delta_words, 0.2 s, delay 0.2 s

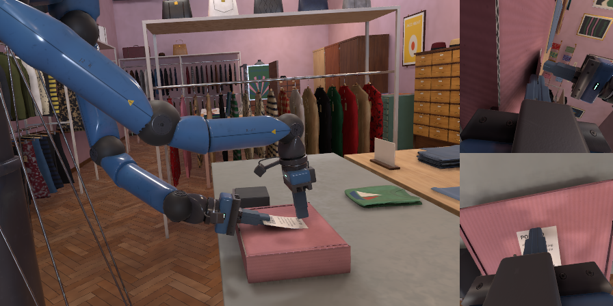R 164 336 861, 12 99 1, 8 0 -100, 0. L 65 344 853, 96 25 8, 25 -97 2, 0. Base. Camera 430, -1 19 98, 100 7 0

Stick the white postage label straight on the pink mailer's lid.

R right 7 down 10 away 1 tipaway 0 L right 0 close 1 B500500500
